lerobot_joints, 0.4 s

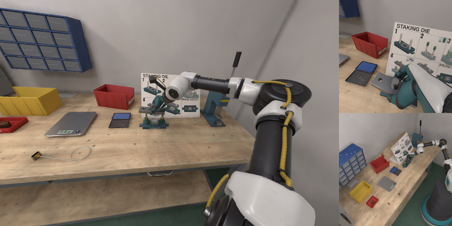R joints 5 112 99 -89 43 -108, 522 -419 137, 32 34 -88, 72 -70 -1, 37, tips 16 20 124, 21 72 126, 4 72 125, -13 69 121, -27 69 109. Torso joints 239. Base. Head -48 27. Camera 120 -75 456, 54 -66 -53, -73 -67 9
{"j1.pos": 5.1, "j2.pos": 112.2, "j3.pos": 98.7, "j4.pos": -89.4, "j5.pos": 43.2, "j6.pos": -108.1, "grip.pos": 39, "thumb_x.pos": 16.5, "thumb_y.pos": 19.7, "thumb_z.pos": 124.3, "index_x.pos": 21.0, "index_y.pos": 72.5, "index_z.pos": 125.5, "middle_x.pos": 4.3, "middle_y.pos": 71.8, "middle_z.pos": 125.4, "ring_x.pos": -12.5, "ring_y.pos": 69.0, "ring_z.pos": 121.4, "little_x.pos": -26.8, "little_y.pos": 69.3, "little_z.pos": 109.2, "t1.pos": 238.6, "forward.pos": 0.0, "left.pos": 0.0, "turn_left.pos": 0.0, "pan.pos": -47.6, "tilt.pos": 26.8}

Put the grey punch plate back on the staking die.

{"j1.pos": -0.7, "j2.pos": 110.0, "j3.pos": 87.2, "j4.pos": -70.4, "j5.pos": 37.3, "j6.pos": -137.5, "grip.pos": 23, "thumb_x.pos": 19.7, "thumb_y.pos": 64.2, "thumb_z.pos": 106.1, "index_x.pos": 20.2, "index_y.pos": 46.5, "index_z.pos": 117.4, "middle_x.pos": 4.8, "middle_y.pos": 58.8, "middle_z.pos": 121.3, "ring_x.pos": -12.0, "ring_y.pos": 63.8, "ring_z.pos": 119.7, "little_x.pos": -26.9, "little_y.pos": 67.6, "little_z.pos": 109.0, "t1.pos": 238.9, "forward.pos": 0.0, "left.pos": 0.0, "turn_left.pos": 0.0, "pan.pos": -47.5, "tilt.pos": 26.9}
